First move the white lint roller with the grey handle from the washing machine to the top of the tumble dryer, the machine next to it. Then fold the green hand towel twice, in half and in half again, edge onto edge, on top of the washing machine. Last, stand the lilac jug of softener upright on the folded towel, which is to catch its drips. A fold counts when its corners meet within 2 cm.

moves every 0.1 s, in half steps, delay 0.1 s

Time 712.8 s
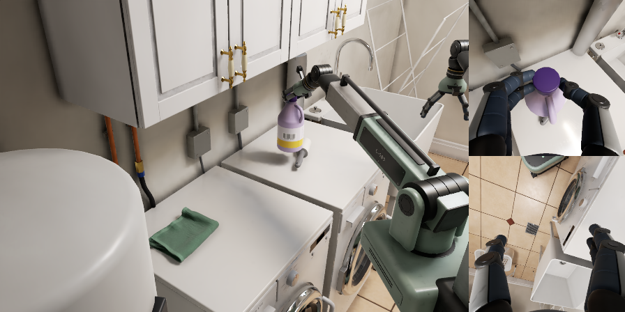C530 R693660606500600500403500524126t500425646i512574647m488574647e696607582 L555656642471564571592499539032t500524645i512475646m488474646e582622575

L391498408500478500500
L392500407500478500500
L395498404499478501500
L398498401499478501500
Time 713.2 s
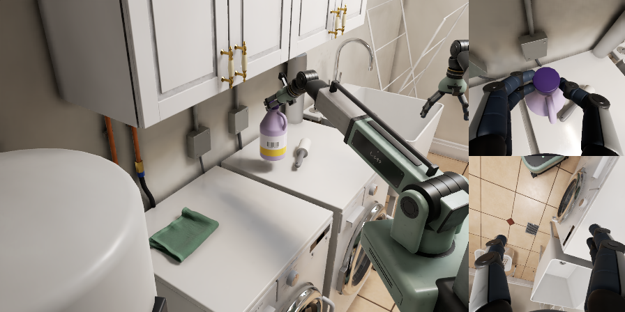C530 R693659606500600500403500524126t500425646i512574647m488574647e696607582 L536658627463565566587499550032t500524645i512475646m488474646e571623565

L399498400499478501500
L402498397500478500500
L405496397501478501500
L408496394501478501500
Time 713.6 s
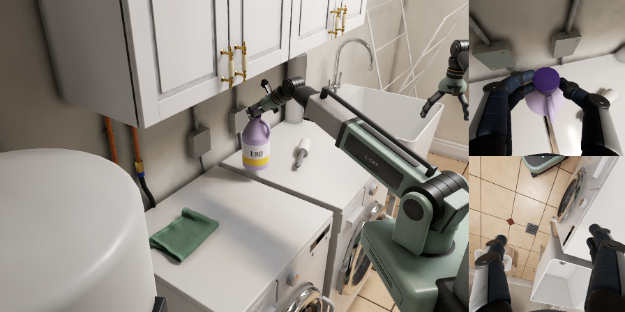C530 R693659606500600500403500524126t500425646i512574647m488574647e696607582 L518659611454565560580500560032t500524645i512475646m488474646e560624554

L409496393500478503500
L412496390500478503500
L414494388500478503500
L416494386501476501500
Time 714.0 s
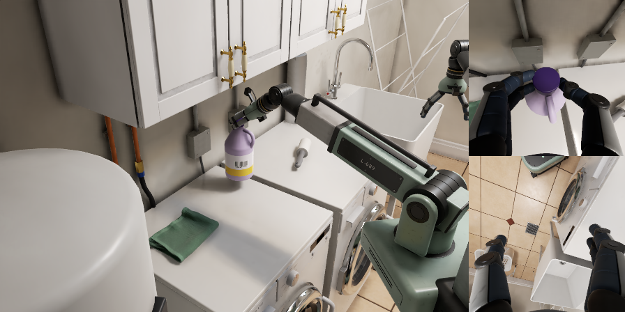C530 R693659606500600500403500524126t500425646i512574647m488574647e696607582 L502660594447565555572500570032t500524645i512475646m488474646e552626542

L421494384501476501500
L422494383501476501500
L425492383500478503500
L428492380501478504500
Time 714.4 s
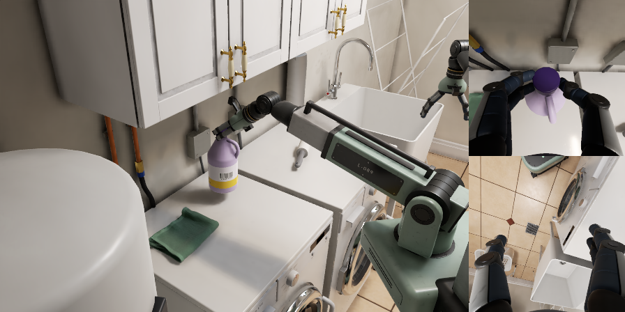C530 R693659606500600500403500524126t500425646i512574647m488574647e696607582 L488661575440564547562500579032t500524645i512475646m488474646e544626530

L429490378501478504500
L432490376501478504500
L433490377501476504500
L436490374501476504500
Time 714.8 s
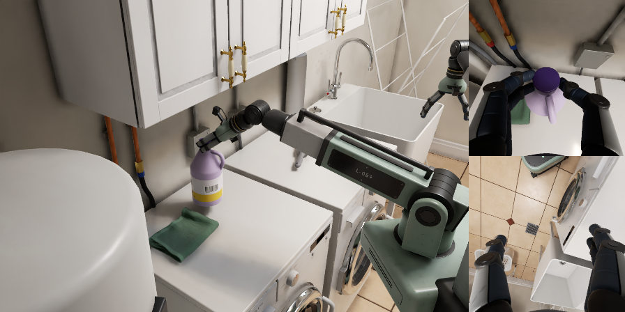C530 R693659606500600500403500524126t500425646i512574647m488574647e696607582 L475661555433563540552500586032t500524645i512475646m488474646e537627517

L439492374503476503500
L443496378503478503500
L449504387503480503500
L462522414500486503500
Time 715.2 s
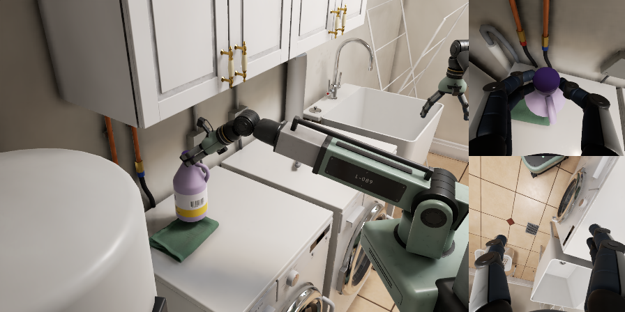C530 R693659605500600500403500524126t500425646i512574647m488574647e696607582 L463661534428561532540500592032t500524645i512475646m488474646e530628505

L474536441500490503500
L489542469
L499538484501496501500
L503520494
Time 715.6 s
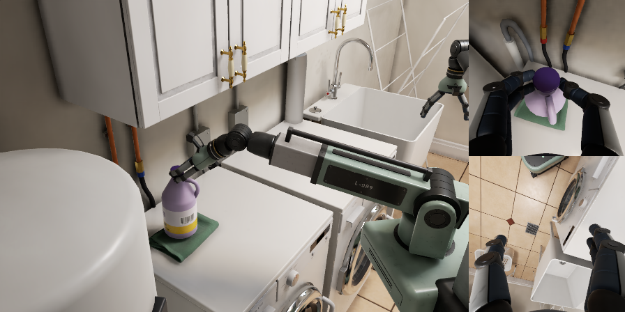C530 R693659605500600500403500524126t500425646i512574647m488574647e696607582 L457667522425561527533500594032t500524645i512475646m488474646e527633497

R506498500500502500500 L506506497
R503500500
hold
hold
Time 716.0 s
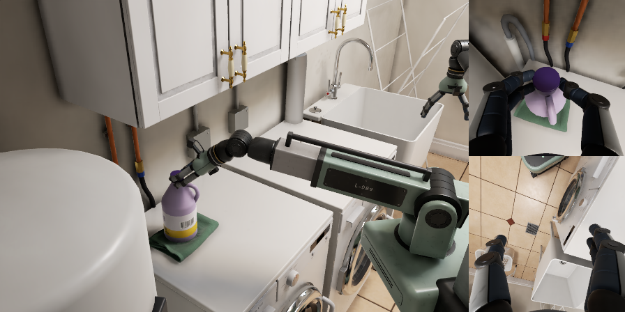C530 R694659605500600500403500525126t500425646i512574647m488574647e696607582 L457670521425560526533499595032t500524645i512475646m488475646e527636497

hold
L503492500
hold
hold
hold
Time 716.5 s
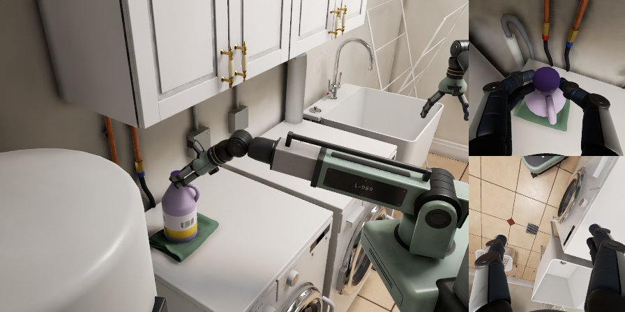C530 R693660605500600500403500525126t500425646i512574647m488574647e696608582 L457670521425560526533499594032t500524645i512475646m488475646e527636497

hold
L500500500t500479493i500518494m500518495
Lt500494499i500505499m500505499
Lt500501500i500499500m500499500
Lt500503500i500497500m500497500
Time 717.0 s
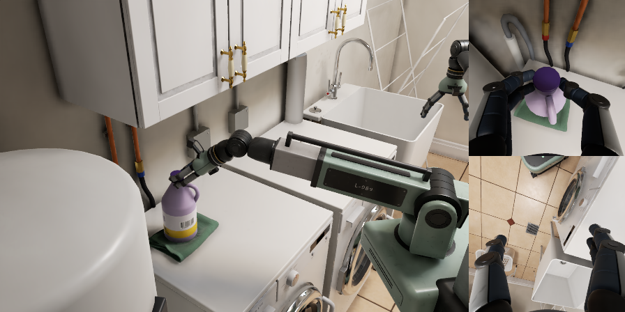C530 R693659605500600500403500525126t500425646i512574647m488574647e696607582 L457670521425560527533499594033t500525645i512475647m488474646e527636497

Lt500505500i500495500m500495500
Lt500516500i500485500m500485500
Lt500515500i500487500m500488500
Lt500510500i500491500
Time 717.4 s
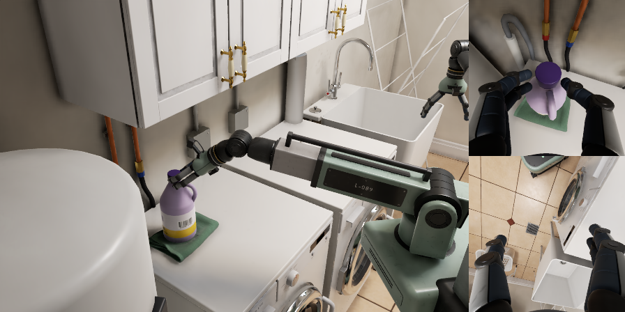C530 R693659605500600500403500525126t500425646i512574647m488574647e696607582 L457670521425560526533499595052t500535645i512466647m488465647e527636497

hold
hold
L503494500
L514482497
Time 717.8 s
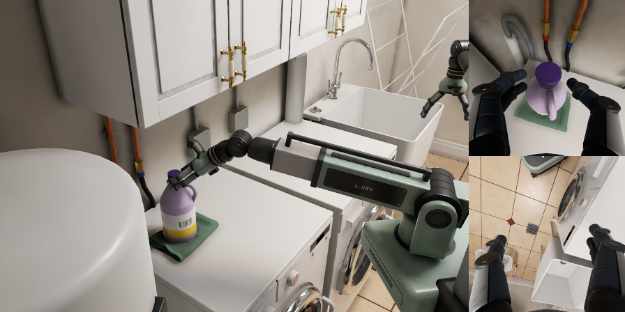C530 R693659605500600500403500525126t500425646i512574647m488574647e696607582 L457670521425560526533499595063t500541645i512460647m488460646e527636497

L527466493
L538450490
L545442486497500500500
L555444482
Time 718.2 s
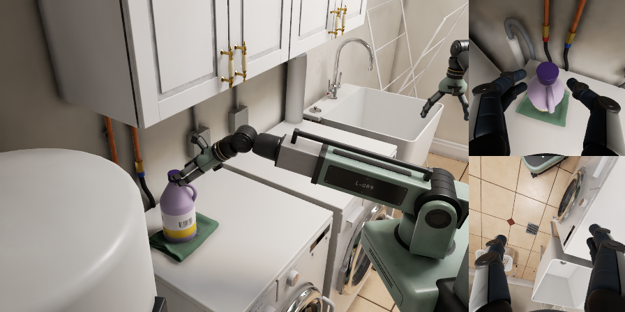C530 R693659605500600500403500525126t500425646i512574647m488574647e696607582 L461665520425560526533499595063t500541645i512460647m488460646e530633496

L565450477497500497500
L579462474497500494500
L586472470499500493500
L582484472499500493500
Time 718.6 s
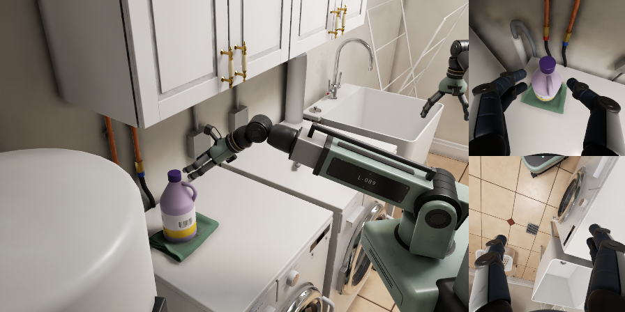C530 R693659605500600500403500525126t500425646i512574647m488574647e696607582 L472657516426562525533500595063t500541645i512460647m488460646e539626493

L568490477497500494500
L541494487
hold
hold
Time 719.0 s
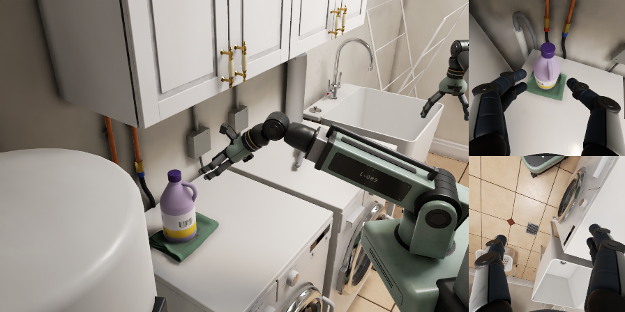C530 R693659605500600500403500525126t500425646i512574647m488574647e696607582 L483655512427564525533501595063t500541645i512460647m488460646e550624489

hold
hold
hold
L501500501
L503500503
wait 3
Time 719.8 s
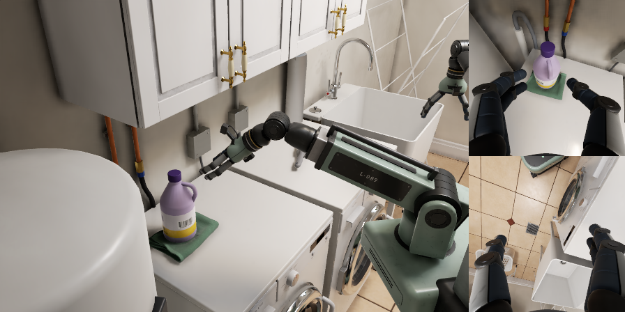C530 R693659605500600500403500525126t500425646i512574647m488574647e696607582 L483656512428565524533501595063t500541645i512460647m488460646e550624490

hold
hold
hold
hold
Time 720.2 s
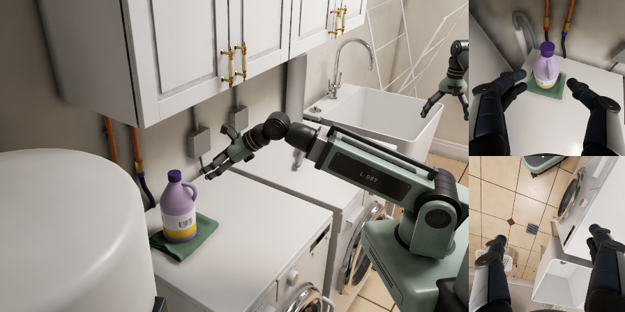C530 R693659605500600500403500525126t500425646i512574647m488574647e696607582 L483656512428565524533501595063t500541645i512460647m488460646e550624490

hold
hold
hold
hold
